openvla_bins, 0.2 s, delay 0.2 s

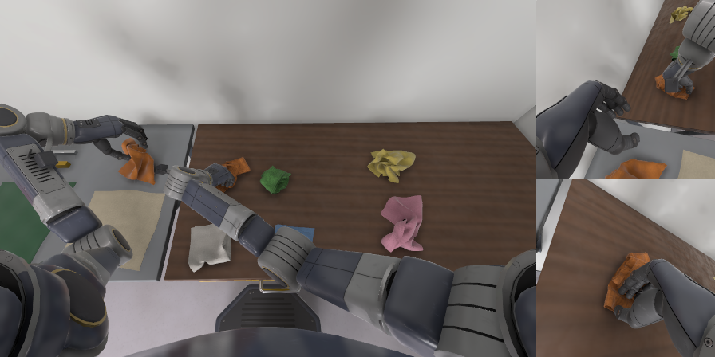R -174 28 758, 0 53 85, 40 -77 49, 19, tips 15 30 125, 21 63 126, 4 64 125, -12 65 122, -27 67 110. L -371 -79 606, 19 39 90, -75 65 -12, 40, tips 15 -19 125, 21 -74 126, 4 -75 125, -12 -75 122, -28 -77 109. Base. Head 0 57. Camera 1471, 0 -54 -84

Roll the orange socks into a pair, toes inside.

128 128 129 128 128 128 7 128 130 128 128 125 129 128 125 128 128 125 128 128 126 128 128 128 128 128 128 128 104 128 128 128 128 128 128 128 128 128 128 128 128 128 128 128 128 128 128 128 128
